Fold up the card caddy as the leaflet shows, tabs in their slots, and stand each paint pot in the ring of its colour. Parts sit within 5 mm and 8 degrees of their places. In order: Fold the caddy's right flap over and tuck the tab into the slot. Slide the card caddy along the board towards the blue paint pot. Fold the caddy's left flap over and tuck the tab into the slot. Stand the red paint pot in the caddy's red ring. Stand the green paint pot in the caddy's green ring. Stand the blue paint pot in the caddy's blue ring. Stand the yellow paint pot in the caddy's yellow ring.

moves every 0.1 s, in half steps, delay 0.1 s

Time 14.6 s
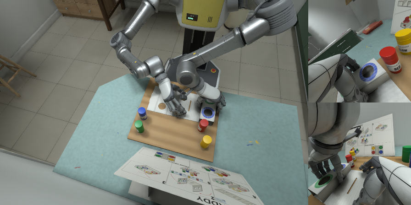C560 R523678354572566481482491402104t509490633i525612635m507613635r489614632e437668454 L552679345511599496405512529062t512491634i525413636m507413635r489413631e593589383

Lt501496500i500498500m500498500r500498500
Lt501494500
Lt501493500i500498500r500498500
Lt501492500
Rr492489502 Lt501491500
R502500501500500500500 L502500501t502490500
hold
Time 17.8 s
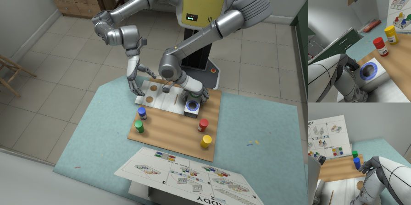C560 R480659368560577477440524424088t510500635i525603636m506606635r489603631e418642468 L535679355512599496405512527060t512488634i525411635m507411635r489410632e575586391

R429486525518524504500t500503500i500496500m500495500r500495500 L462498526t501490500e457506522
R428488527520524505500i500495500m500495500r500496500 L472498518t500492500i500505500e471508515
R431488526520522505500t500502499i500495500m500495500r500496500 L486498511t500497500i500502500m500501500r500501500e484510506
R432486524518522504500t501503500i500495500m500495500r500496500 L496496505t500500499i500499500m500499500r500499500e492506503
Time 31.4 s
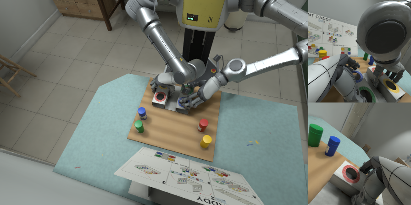C560 R496679369488599503405488530062t512509634i525587636m507587635r488588631e479594420 L526668360430566526542509590104t509509633i525389635m507388635r489387631e656617385

hold
R497500501
hold
R500502500
R503504499502498501500
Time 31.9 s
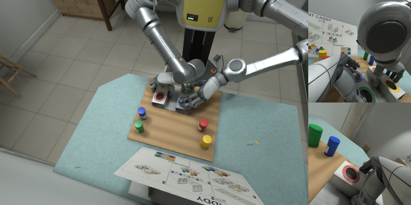C560 R496678369488599503406488530063t512508634i525587636m507587635r488588631e479594420 L526668360430566526542509590104t509509633i525389635m507388635r489387631e656617385

R503504499m500499500
hold
R502502501i500499500m500499500
hold
Ri500499500
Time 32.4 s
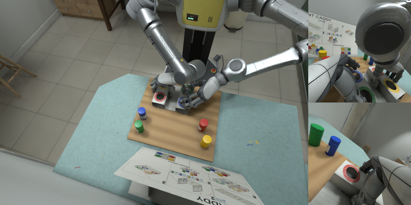C560 R497679369488599504405487530062t512509634i525588636m507588635r488589631e480594419 L526668360430566526542509590104t509509633i525389635m507388635r489387631e656617385

hold
Rt500502500i500499500m500499500
R499500502t500501500r500499500
R499496502t500499500i500501500m500501500r500501500
R500492500 Lr493508503
R500486500t500499500i500501500m500501500r500501500
R499472502t500498500i500501500m500501500r500501500
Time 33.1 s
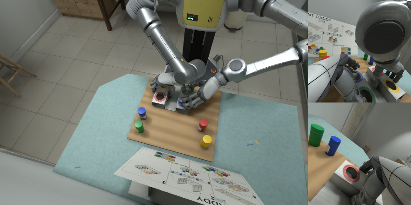C560 R497678369488599504405487529064t512509634i525589636m507589635r488590631e480594419 L526668360430566526542509590104t509509633i525389635m507388635r489387631e656617385

R497454501t499496500i500503500m500503500r500503500 L499512502
R495428502t499494500i500508500m500508500r500508500e507444519 L499496502503498493500r493507502
R487410505500496500500t500500501i500503500m500503500r500503500e503428528 L497476503500496485500t501496501i500499500r493508501
R459410517501484498500t500501500i500501500m500502500r501502500e470428541 L497446503498494475500t500500501e454360505
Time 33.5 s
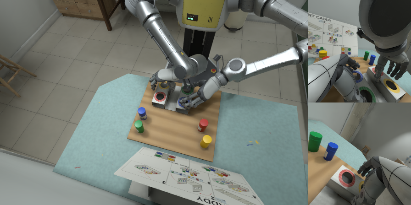C560 R497671369488599504405487529070t511506634i525592636m507592635r488592631e480587422 L526668360430566526542510590104t509509633i525389635m507388635r489387632e656616385

R429430529502474496500t501503500m500498500r501498500 L497422503496492470500i500501500m499502500r500503499e440322521
R405456535502466496500t500501500m500499500r500497500 L499424493493490468500r505497499
R397480537501462498500t500505500i500497500m500498500r500495500 L504444482493492468500t500498500i500502500m500501500r506497499
R398492535501460498500t500502500i500499500r500499500 L510466469493492473500i500503500m500503500r504498499
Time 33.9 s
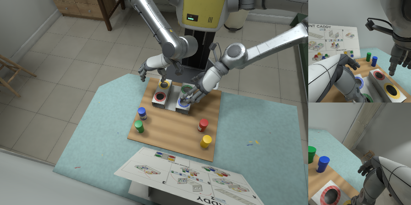C560 R484654374489599502401489513072t511507634i525595636m507594635r489594631e469573433 L526656359443579520538504592102t509508634i525390635m506389635r484394632e646585389

R400492536502460496500t501504500i500497500m500495500r500497500 L511482467493494477500t500496501i500503501m500501500r502503499
R400490536502462496500t501504500i500496500m500495500r500496500 L512494470494496480500t500500499i500501500r501500499e459458512
R399488537501462498500t501504500i500496500m500495500r500495500 L511498472495496482500t501497500i500504500m500503500r500502500e467478505
R400490536501462498500t501504500i500496500m500495500r500495500 L511504472496496485500m500505500r500503500e471490500
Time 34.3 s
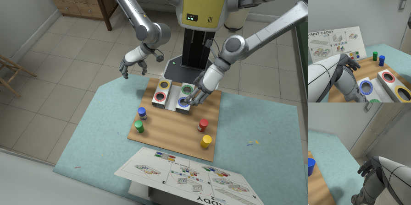C560 R462653381491600500402492483063t512511634i525591636m507590635r489590631e448568450 L529652352456589514535502594096t510504634i525393636m506391635r489394631e636569394

R405490534501464498500t501504500i500495500m500495500r500495500 L512504470496496485500t501496500i500504500r500505500e473494496
R423492529501472498500t501504500i500495500m500496500r500497500 L510506469496496485500t501496500i500504500m500505500r500505500e474498495
R446494522501478498500t501504500i500496500r500498500 L510506469495496487500t501496500i500504500m500505500r500505500e477502494
R467496514501486498500t500503500m500498500 L512506468495496487500t501496500i500504500m500505500r500504500e480506491
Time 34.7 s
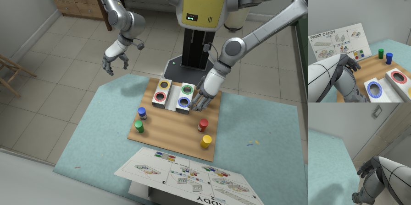C560 R443651387493600499409493459052t513516634i525585636m507584635r489584631e432569470 L531653345466593511533500595086t510500634i525398636m506397635r489398631e632567394

R481496507500494500500t500500501m500499500 L513506471496496485500t501496500i500504500m500505500r500504500e481508489
Rt500501500i500498500 L512506470496496485500t501496500i500504500m500505500r500504500e483512488
Ri500499500 L512506470495496487500t501496500i500504500m500505500r500505500e484518486
R502498501500500500500 L512504470495496487500t501496500i500504500m500505500r500504500e486518487
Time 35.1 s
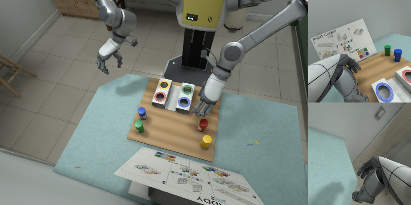C560 R438651389494600499412494453048t513518634i525583636m507582635r489583631e429570476 L534655338475597508530500595075t511495634i525404636m506403635r489404631e628568393

L513506471495496487500t501496500i500504500m500505500r500504500e485520484
L512504470495496487500t501496500i500504500m500505500r500504500e479514488
L512506470496496485500t501496500i500504500m500505500r500505500
L512506470496496485500t501495500i500504500m500504500r500504500
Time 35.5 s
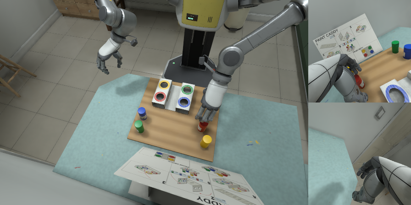C560 R438651389494600499412494453047t513519634i525582636m507582635r489583631e429570476 L537657331485599505527500596064t512490634i525409636m506410635r489409631e626571391

R501498503 L509504471495496487500t501495500i500504500m500504500r500504500
L511504472495496487500t501496500i500505500m500504500r500503500
L510506474497496488500t501496500i500505500m500504500r500503500e476514489
L509504480498498490500i500501500m500501500e485516489
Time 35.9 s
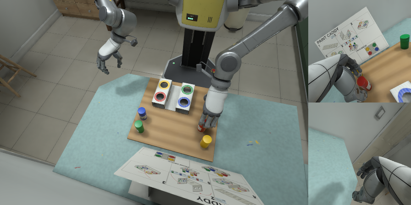C560 R438651389494600499412494453047t513519634i525582636m507582635r489583631e429571476 L539658325495600502525499597053t513484634i524414636m506415635r489414631e620571390

L508502488498500495500t500493499i500503499m500502499
L504498495t500499500i500501500m501500500r500501500
Lt500498500i500503500m500501500
Lt500502500i501500500m500500501
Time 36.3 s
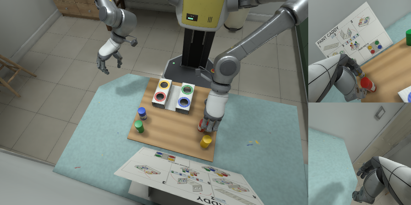C560 R438651389494600499412494453047t513519634i525582636m507582635r489583631e429570476 L540659321500600501524499597045t514479633i524418635m506418635r489416631e619573389

Lt500501500i500499500
L502502501
L502512501498498499500m500500499
L501524503
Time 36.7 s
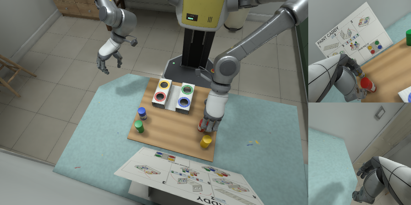C560 R438651389494600499412494453047t513519634i525582636m507582635r489583631e429570476 L540659321499600501524499597047t514481634i525417635m506417636r489417631e619573389

L501534503498498499500
L502534501t500499500i500502500m500502500r500502500
L502526501t501496501i500505500m500505501r500505500
L504518502t501492501i500508500m500508501r500508500
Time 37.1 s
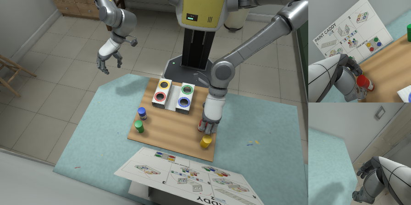C560 R438651389494600499412494453047t513519634i525582636m507582635r489583631e429570476 L540666321500600499523500597046t514480634i524418635m506418635r489417631e618576387

L501510503t502490500m500505500
L501506503t501495500i500505500m500506500r500505500
L501504503t500500499i500502500m500502500r500505500
L502504501t500497499i500503499m500502499r500505500
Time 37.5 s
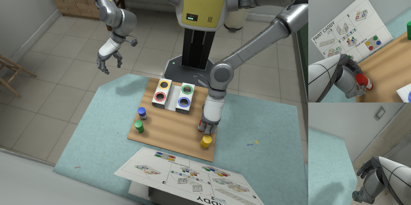C560 R438651389494600499412494453047t513519634i525582636m507582635r489583631e429570476 L540668321500600499523501597031t515473634i525425636m506426636r489426631e617578386

L502502501t501491498i500504499
L502496501t501488498i500505499m500502499e490498502
L503482503t501489498
L501466503t501490498i499507499m500504499r500501500
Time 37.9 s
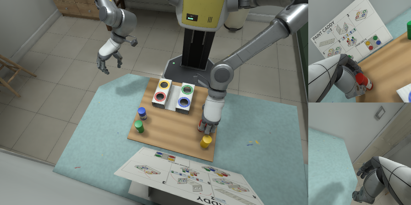C560 R438651389494600499412494453047t513519634i525582636m507582635r489583631e429571476 L540669321500600500523500597029t515471634i525425635m506426635r489430631e617578386

L498440505500502500500t500490498i499508498m500505499r500502500
L490426513500506500500t500490498
L465438533500514500500t501489498e485468518
L440464554500522500500t501489498e471478511
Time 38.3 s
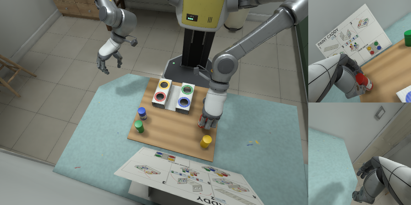C560 R438651389494600499412494453047t513519634i525582636m507582635r489583631e429571476 L539657323500600500526500597029t515472634i525426635m506427635r489432631e618572389

L424486566500528500500t501489497i499506499m500503499e464490506
L423498568500530500500t501489497e462498500
L424504569500530500500t501489497e461502500
L422502570500532500500t501489498i499507498m500504499e459504499
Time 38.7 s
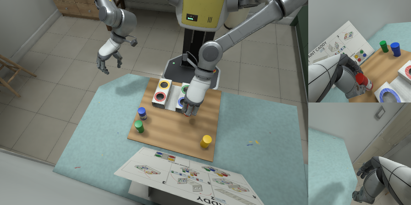C560 R438651389494600499412494453047t513519634i525582636m507582635r489583631e429571476 L523654336501600499544500590029t515471634i525426636m506426635r489432631e612569391

L422504570500532500500t501490498e456506500
L424504569502530501500t500490498e453506501
L428504566501528503500t501489498e453508501
L433502560501526503500t501489498e455508502
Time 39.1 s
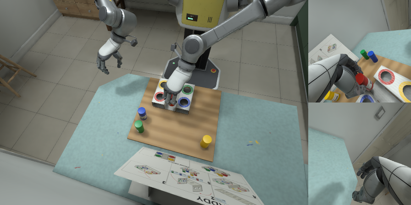C560 R438651389494600499412494453047t513519634i525582636m507582635r489583631e429571476 L508655349501600499561500579029t515472634i525426635m506427636r489432631e603569392

L450500547500520500500t501489498
L464500534500514500500t501489497
L479498521499510502500t501489497
L491498511501506503500t501489497
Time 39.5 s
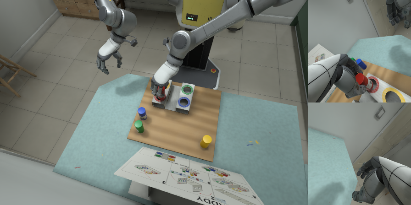C560 R438651389494600499412494453047t513519634i525582636m507582635r489583631e429570476 L495656359501600499573500568029t515472634i525426635m506427636r489432631e595569393

L498498505t500489498
Lt500489498
Lt500489498
Lt500489498
